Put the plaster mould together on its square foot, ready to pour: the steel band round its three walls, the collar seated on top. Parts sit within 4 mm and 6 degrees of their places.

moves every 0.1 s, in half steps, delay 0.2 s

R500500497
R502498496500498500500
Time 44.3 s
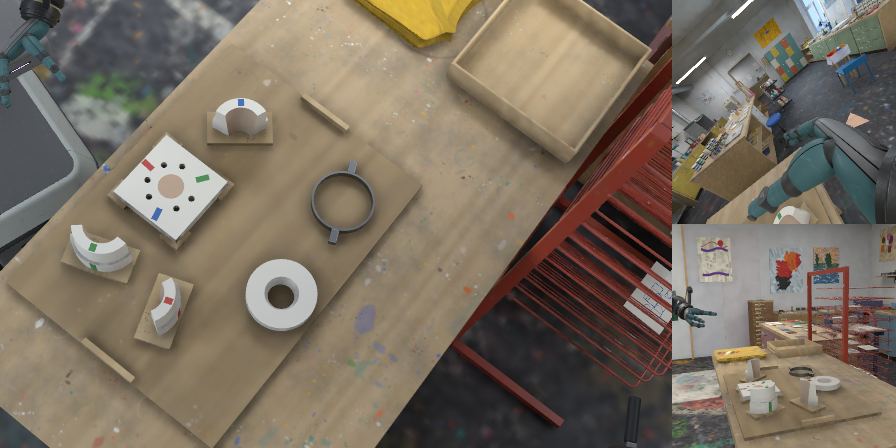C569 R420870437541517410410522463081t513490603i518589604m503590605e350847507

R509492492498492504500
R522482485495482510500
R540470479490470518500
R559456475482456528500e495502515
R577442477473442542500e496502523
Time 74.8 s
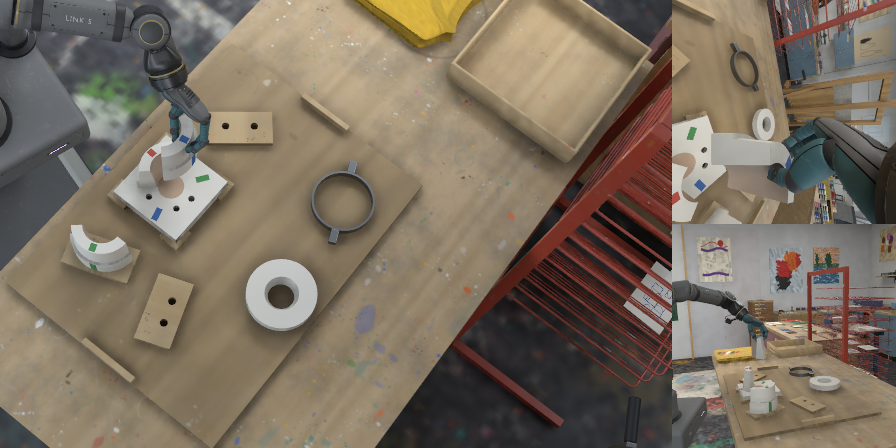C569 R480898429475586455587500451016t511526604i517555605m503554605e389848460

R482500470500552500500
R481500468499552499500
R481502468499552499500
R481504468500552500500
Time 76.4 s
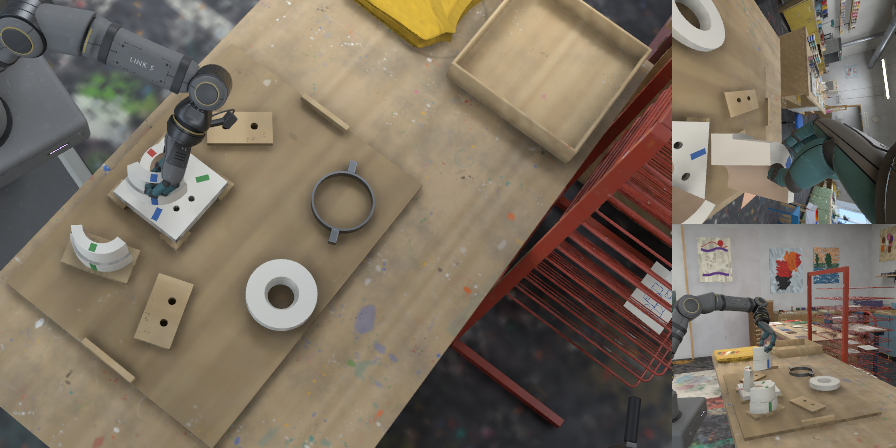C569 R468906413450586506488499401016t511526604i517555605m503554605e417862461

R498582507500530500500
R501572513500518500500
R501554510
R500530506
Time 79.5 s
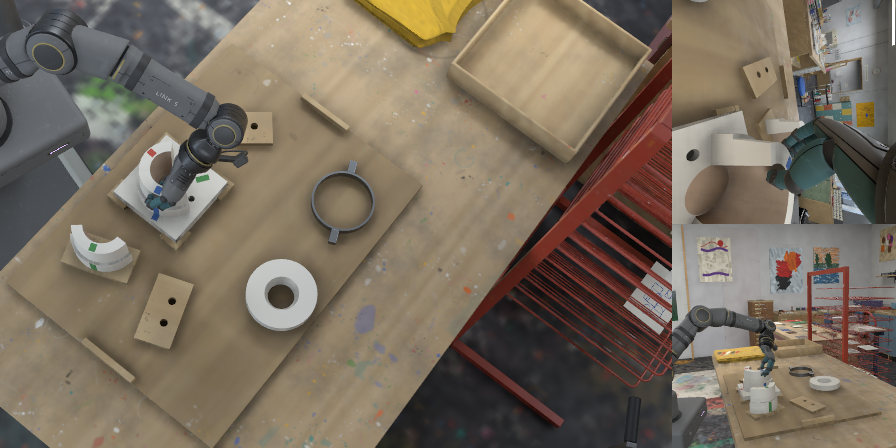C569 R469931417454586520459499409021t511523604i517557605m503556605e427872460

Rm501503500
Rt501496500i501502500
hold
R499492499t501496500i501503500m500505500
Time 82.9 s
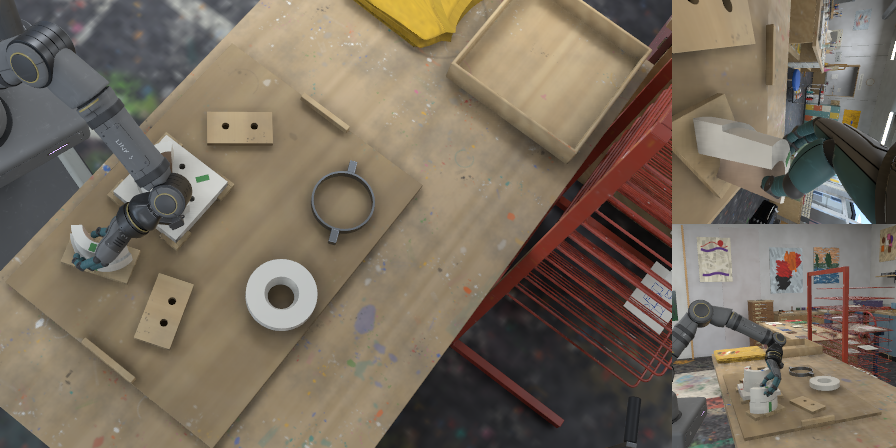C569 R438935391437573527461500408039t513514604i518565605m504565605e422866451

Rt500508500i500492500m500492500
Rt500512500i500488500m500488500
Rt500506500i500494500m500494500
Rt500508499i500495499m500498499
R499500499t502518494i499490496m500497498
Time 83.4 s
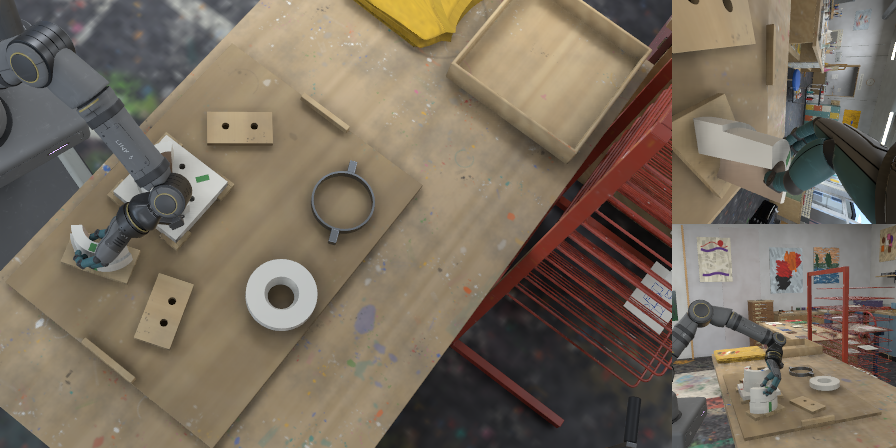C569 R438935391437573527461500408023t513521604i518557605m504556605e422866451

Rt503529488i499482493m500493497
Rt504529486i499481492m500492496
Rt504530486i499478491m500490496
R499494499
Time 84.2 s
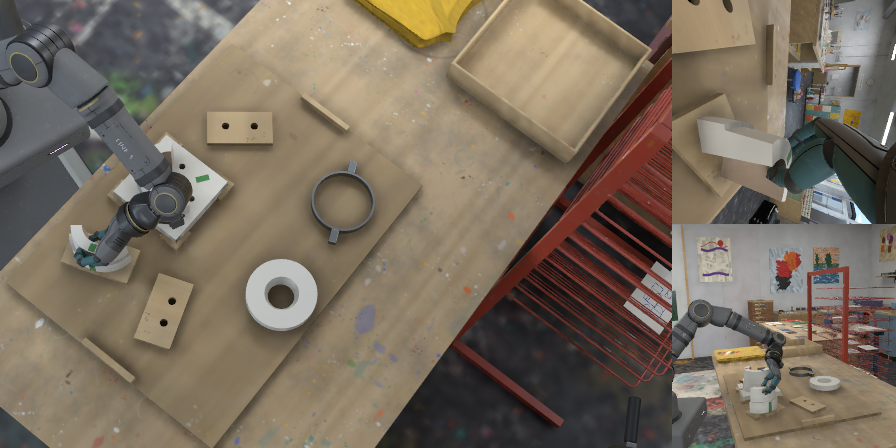C569 R438934391437573527461500408017t513525604i515555605m503554604e422866451

R497448497
R499456499t501530486i502478491m501492497
R499466499
R500478500
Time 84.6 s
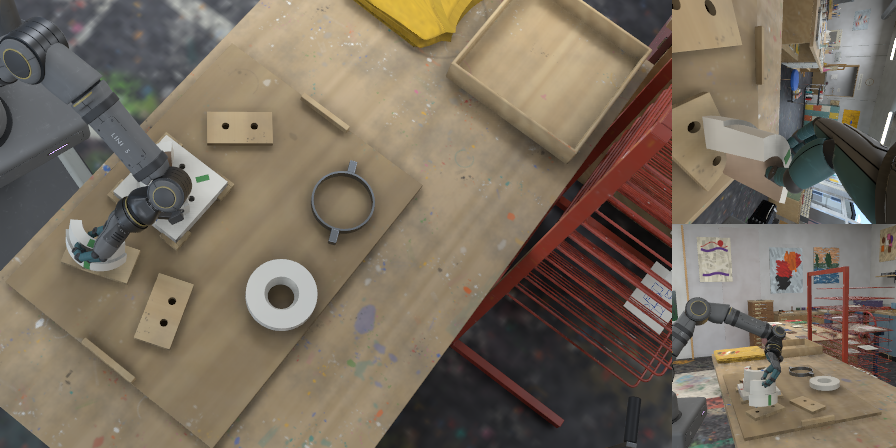C569 R438927391437573527461500408017t515525604i514555604m503553604e420864451

hold
Rt499530486i504477491
hold
hold
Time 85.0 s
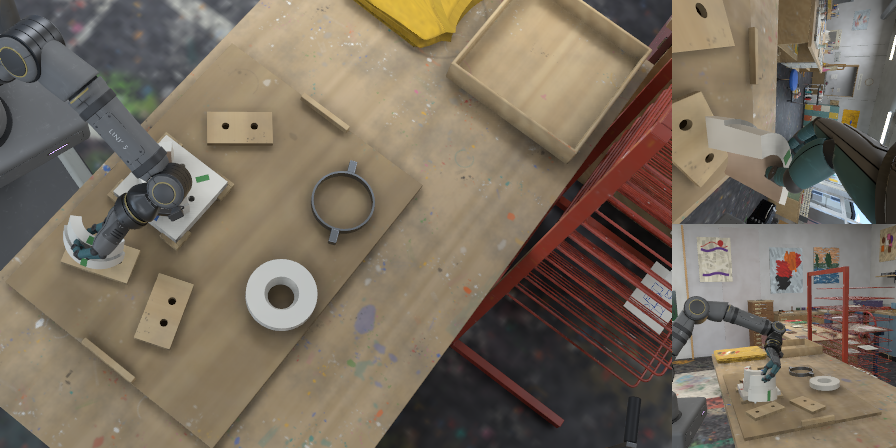C569 R438923391437573527461500408017t515525604i513555604m503553603e418863451

R499484499t500530486i499479492
R499468499500496500500
R503444503501486499500i499481492e481482515
R510430507501476499500t504529487i501479491
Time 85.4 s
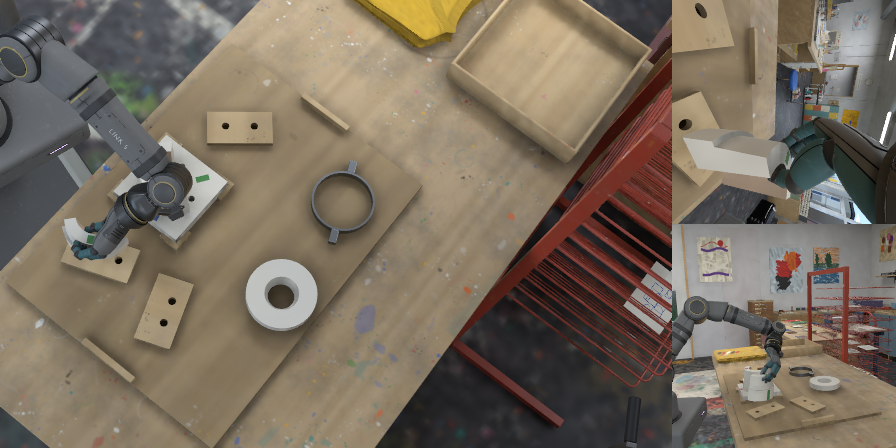C569 R438922391437573527461500408017t510525604i517554605m503555604e418863451

R519428515503464497500
R526436522503456497500i498481492
R533448526503452497500
R537458531503450497500
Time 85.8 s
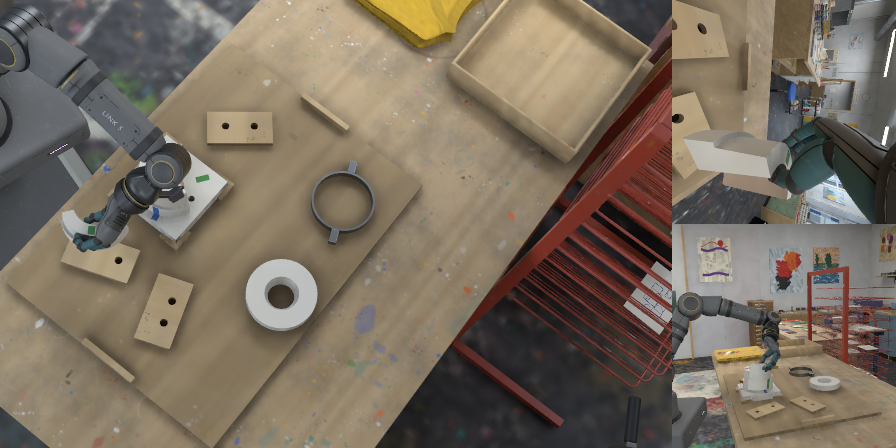C569 R440912392435573519474501404017t509525603i516554605m503555604e414859454

R543466534503450497500
R544470535503450497500t506529487i501480492
R548474537504450496500
R550476538506450497500
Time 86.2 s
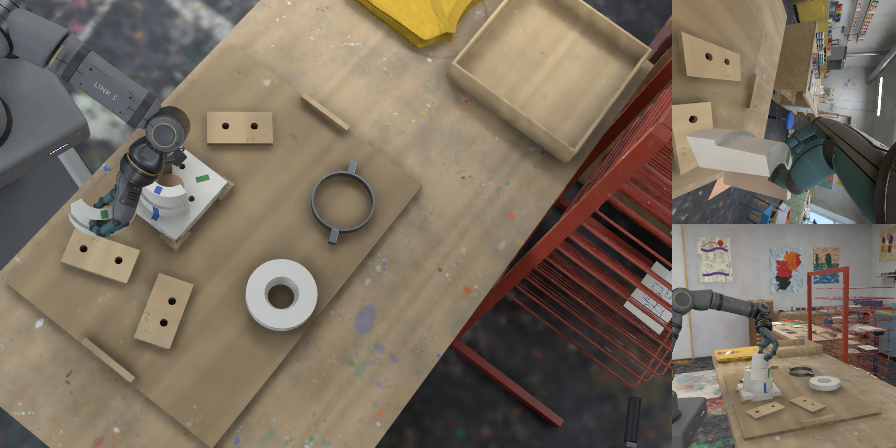C569 R446906397433574501501503400017t509525604i516554605m503555604e407854458

R551478540506450497500
R551480540504450499500
R553480541504450499500
R553480541504450499500
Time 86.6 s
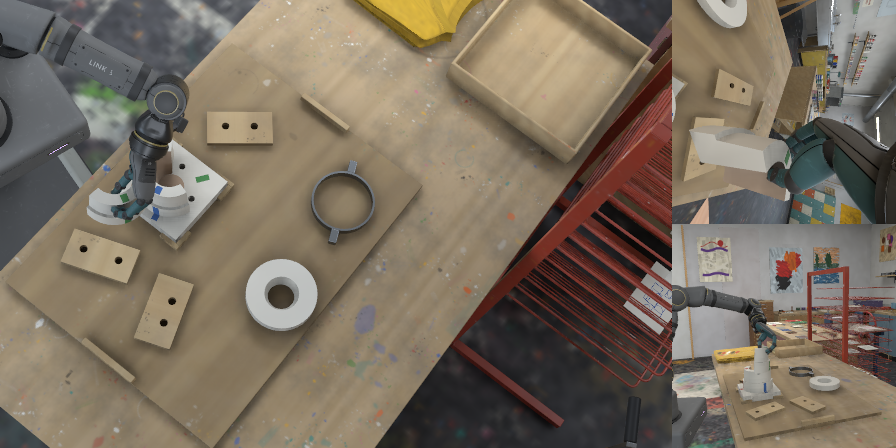C569 R454902403436575484529505405017t512524604i516555605m503554604e402852459

R554482543504448499500
R553484541504450499500
R553486541504450499500
R553488541504450499500
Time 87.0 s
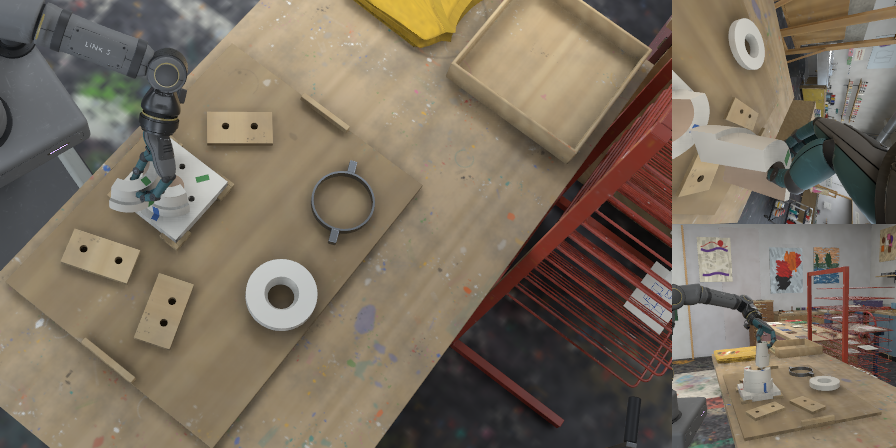C569 R464899409443576469555507417017t512524604i516555605m503554604e398850460

R553490541504450499500
R550492541506448500500
R550494541506448500500
R547496538506450500500
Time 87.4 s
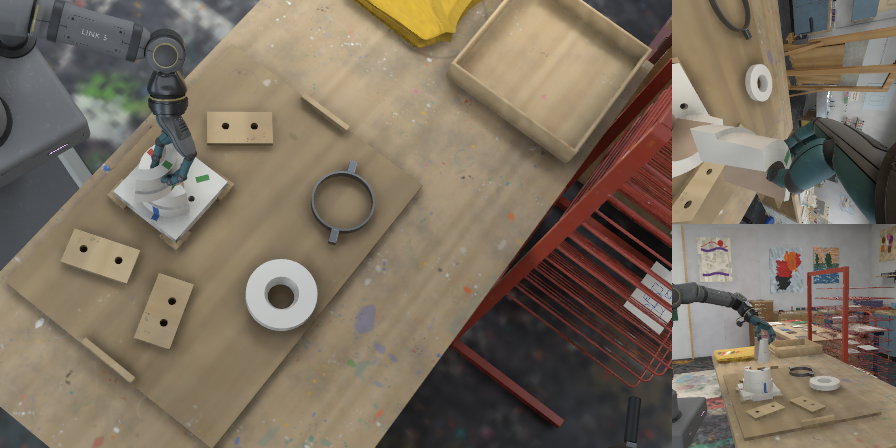C569 R473898416454577456576508435017t512524604i516555605m503554604e395850460

R546498537506450500500
R544500535506450500500
R540504534506450500500
R539508532504450502500
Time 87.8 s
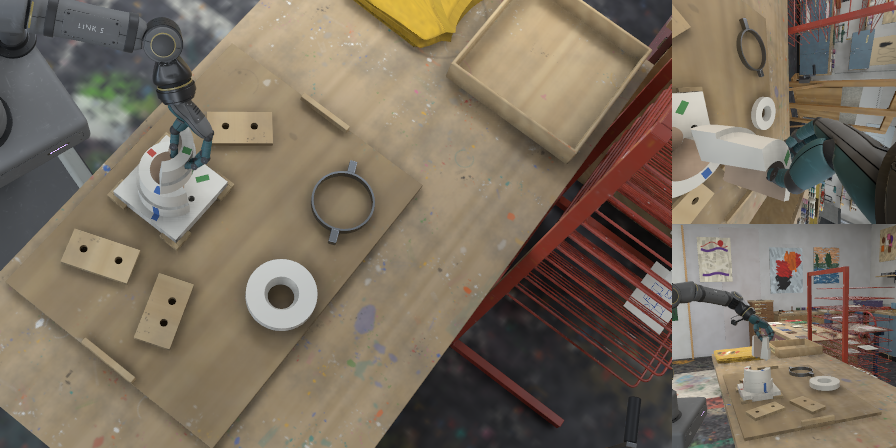C569 R481898422468578447591510460017t512524604i516555605m503554604e394849460

R533516529504450502500
R529522528504448502500
R522534523504448502500
R512546519504450502500
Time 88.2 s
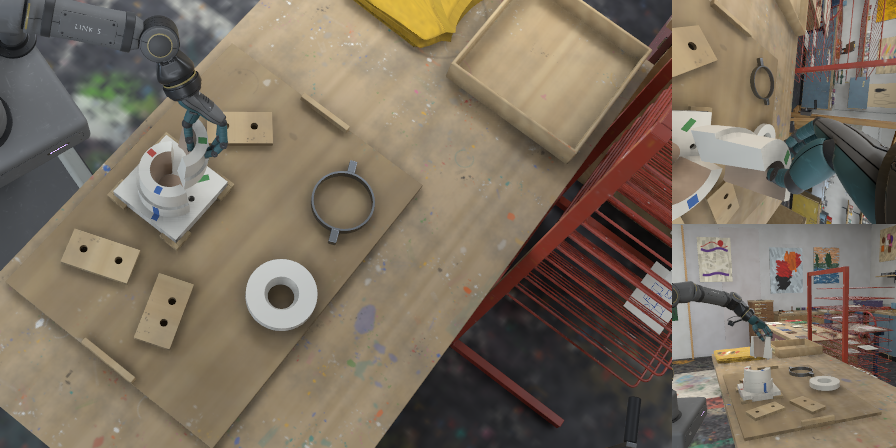C569 R488900428483579441598512487017t512524604i516555605m503554604e392849460

R498570510504454502500
R486590505503458503500
R476596498501468501500
R473590495501478501500
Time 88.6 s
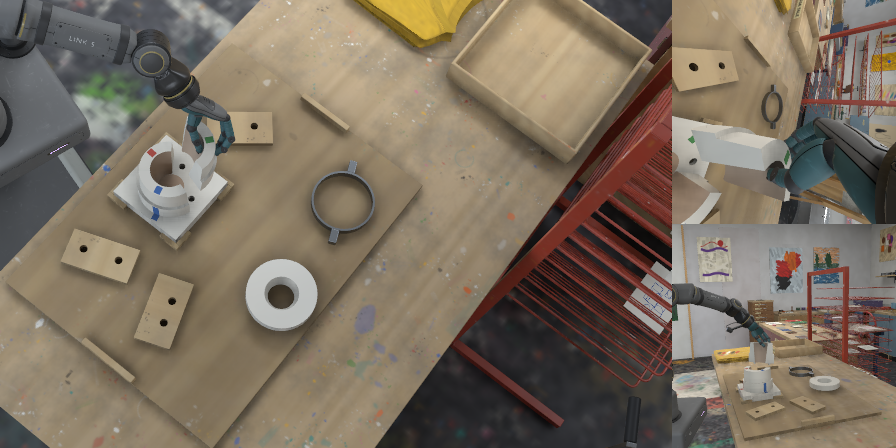C569 R490909431498580440598513515017t512524604i516555605m503554604e390848458

R476572492
R480552494
hold
R493512498
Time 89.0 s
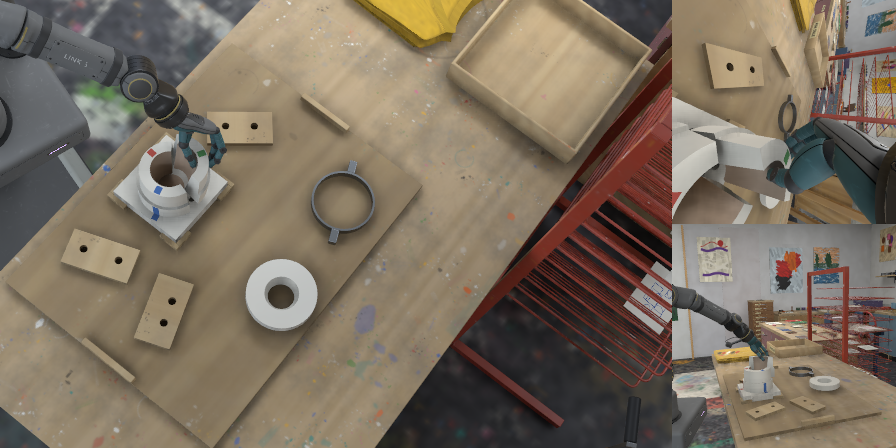C569 R487922430505580441596513526017t512524604i516555605m503554604e389848458

hold
Rt501529487m500492497
hold
hold
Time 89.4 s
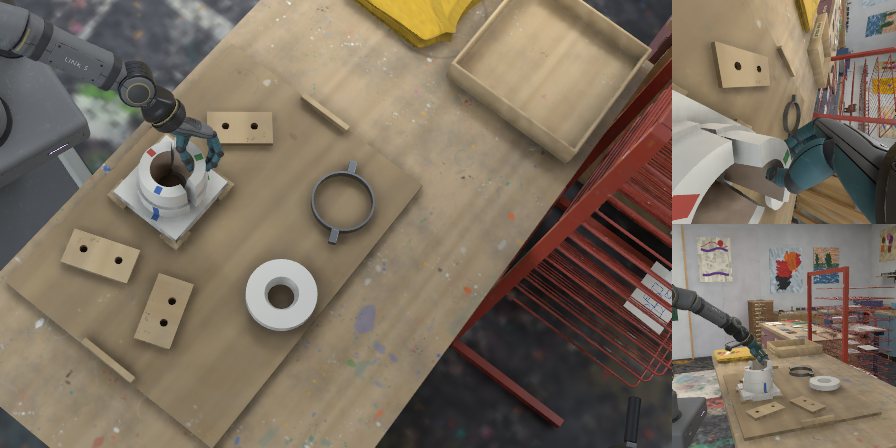C569 R486925430505581441595513527017t513524604i516555605m503553604e389848458

R499498499503504497500
R499498499503506494500
R494500497503510492500
R490502495503512492500
R487504495503514492500
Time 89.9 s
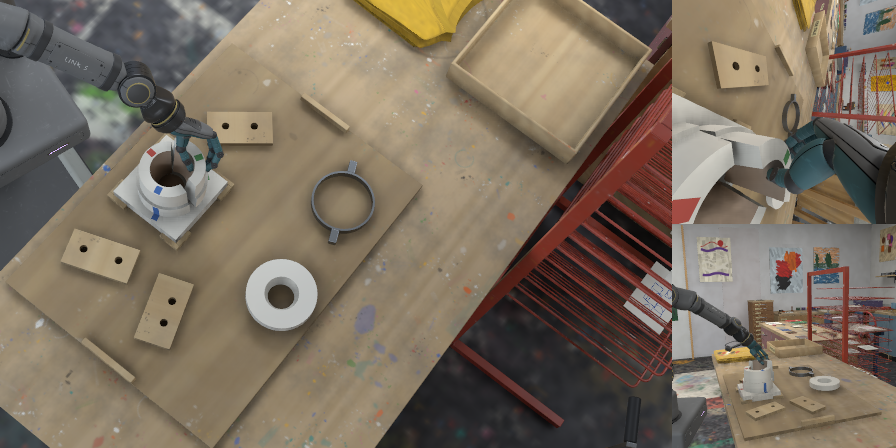C569 R486926430505581442596511525017t512524604i516555605m502553604e389848458

R486506497503512492500
R489508497503508494500
R490508495
R493508498501502499500
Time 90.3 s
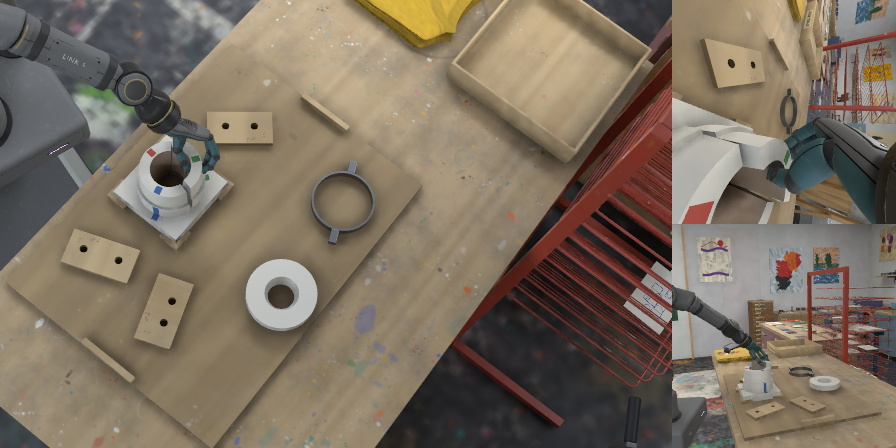C569 R484927429505582443598506518017t512524604i516555605m502553604e388848458

R496510498
R497510500t501528488i501480492m501493497
R499512499
R499510499
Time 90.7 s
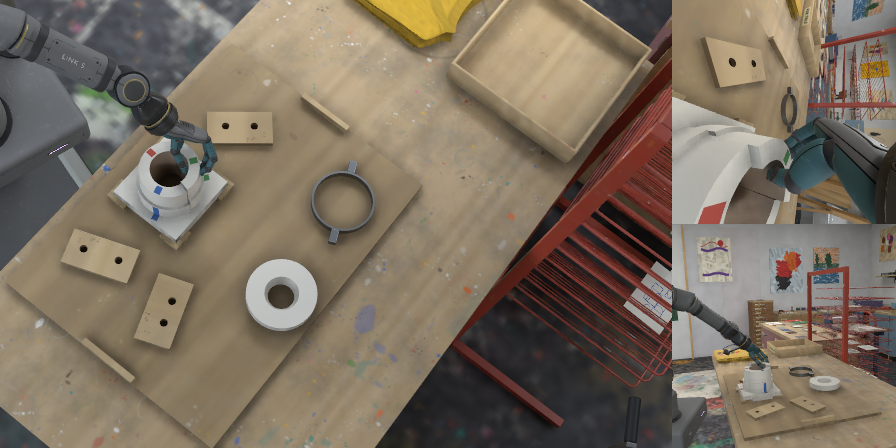C569 R484928429505582443598505517017t512524604i516555605m502553604e388848458

R497508497
R496506498i500481493
hold
hold
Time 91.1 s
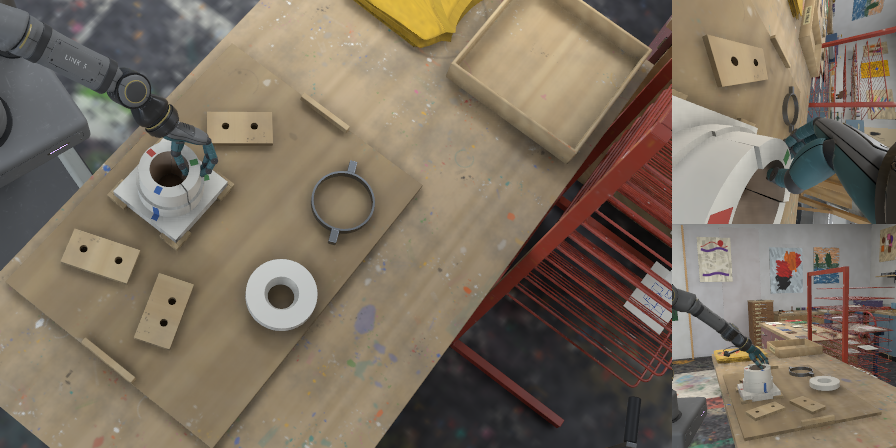C569 R484930429505582443598505517017t512524604i517555605m503553604e389848458

Ri499482493
Rt500527488
hold
R497502500t499514496i499491498m500496499
Rt499500500i499500500m500499500
Rt500499500i500501500m500501500
Rt500499500i500502500m500502500
R499494499t500499500i500502500m500502500
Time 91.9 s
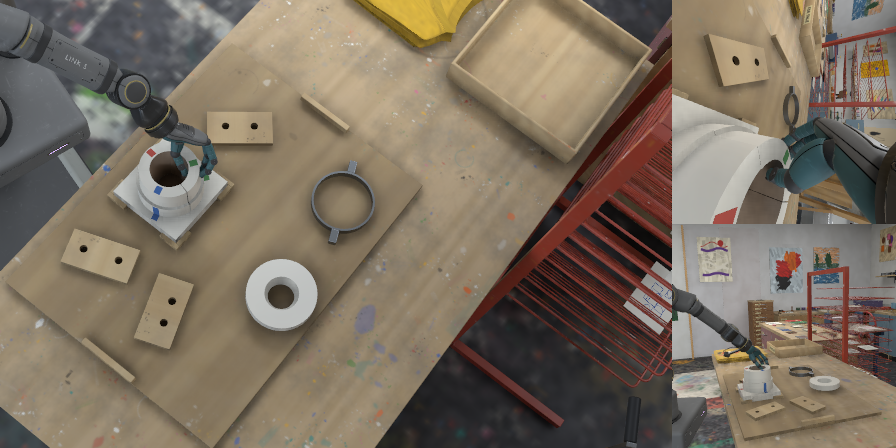C569 R483930429506582443599505517019t513523604i519556606m503554604e389848458

R499486499t500498500i500502500m500503500
R499470499t500495500i499505500m500506500
R499456499i499503500
R499446499t500497500m501503501
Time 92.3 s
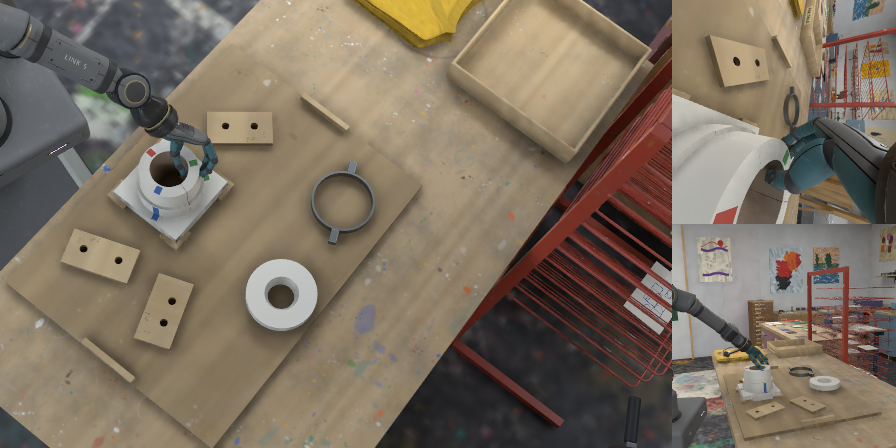C569 R483930429505582443598505517023t513522604i519558606m503556604e389848458

R500446497
R500456497
hold
hold
